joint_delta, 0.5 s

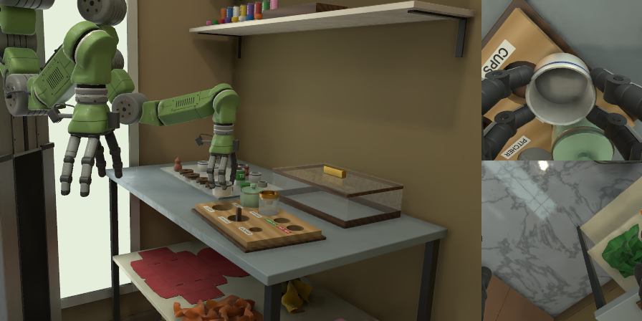R joints 36 -41 72 85 111 159 -15, 323 -373 209, 0 0 -100, 0 100 0, 126, tips 18 -74 147, 18 74 147, -18 74 147, -18 -74 147. L joints -7 -1 24 82 131 132 38, 478 153 89, 0 1 -100, 18 98 1, 44, tips 19 30 146, 18 -31 146, -18 -30 146, -18 30 146. Torso joints 842. Base. Camera 737 -1199 429, -15 97 -19, 99 16 3

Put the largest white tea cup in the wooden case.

R501499500501500500499500 L438554451460544442623485t500489497i500516496m500516496r500484496 B500500500
